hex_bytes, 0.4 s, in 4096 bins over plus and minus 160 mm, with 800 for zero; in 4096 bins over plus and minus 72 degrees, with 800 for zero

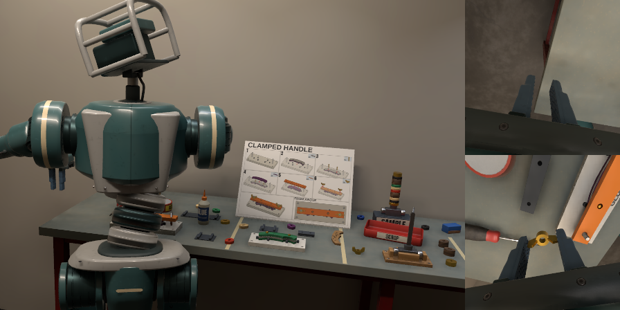R -346 480 1591, 0 100 1, 35 1 -93, 38. L -603 486 1597, 1 100 0, 98 -1 -18, 22. Base. Camera 1388, 1 21 98, 100 -5 0

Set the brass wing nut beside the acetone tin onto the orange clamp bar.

68CADC7E88017F83F3BE8800800800800800800CBA800800800
